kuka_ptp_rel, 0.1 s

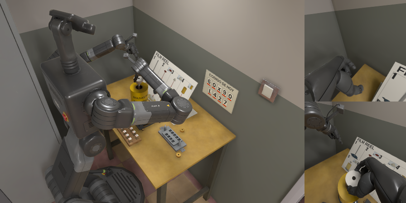R joints 70 17 -77 114 44 -72 84, 388 119 254, -13 40 -91, 95 31 0, 32, tips 16 14 124, 15 77 126, 7 45 62, -10 42 56, -22 41 51. L joints 31 47 -21 106 22 -83 91, 549 367 227, 42 -27 -87, -54 -84 0, 36, tips 15 -12 125, 16 -83 125, 6 -44 74, -10 -40 66, -22 -39 60. Torso joints 381. Base. Camera -234 -826 1097, 45 59 -67, 79 -61 0

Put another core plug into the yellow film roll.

R: PTP_REL {A1 -0.14, A2 0.09, A3 -0.07, A4 0.11, A5 -0.15, A6 0.05, A7 0.03}
R: GRIP(17.1)
